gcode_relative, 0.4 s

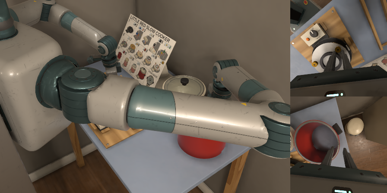R 501 -428 181, 0 0 -100, -70 -71 0, 38. L 525 93 97, 4 -3 -100, 70 71 1, 22. Base. Camera -252 -665 961, 62 46 -64, 58 -81 -2

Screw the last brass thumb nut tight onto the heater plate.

T1 G91 G1 X-0.3 Y0.3 Z0.3
T2 G91 G1 X1.0 Y-1.8 Z-0.2 A-0.5 B-0.4 C0.0 S19.5
M100 (base) -0.2 0.2 0.1
